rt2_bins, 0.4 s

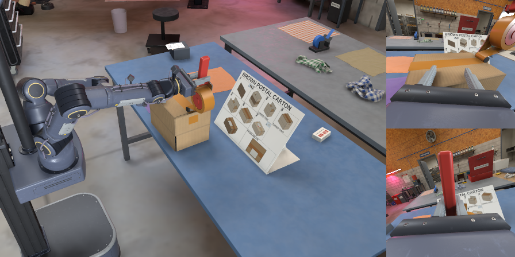R 646 -352 393, 100 0 1, 0 -98 -21, 22. L 565 -124 205, 93 -34 -12, -34 -94 0, 70. Base. Camera -30 -1380 1083, 41 68 -61, 86 -51 1

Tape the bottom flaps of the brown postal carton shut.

0 128 155 130 110 128 128 255 128 128 128 128 128 128 93 128 128 128
